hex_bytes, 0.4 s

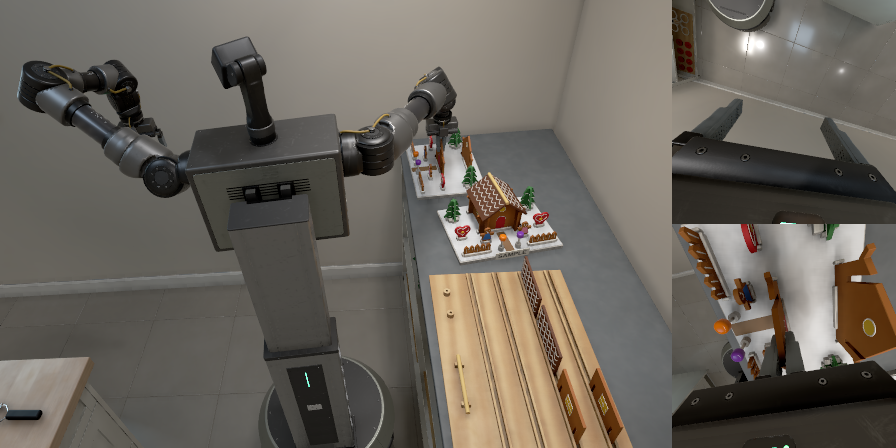R 295 1080 1574, 0 100 0, 100 0 2, 7. L -713 856 1351, 0 100 0, -100 0 -7, 110. Base. Camera 1189, -7 67 74, 100 10 0

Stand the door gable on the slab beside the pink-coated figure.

80680280580B7FA802C92800800800800800800000800800800
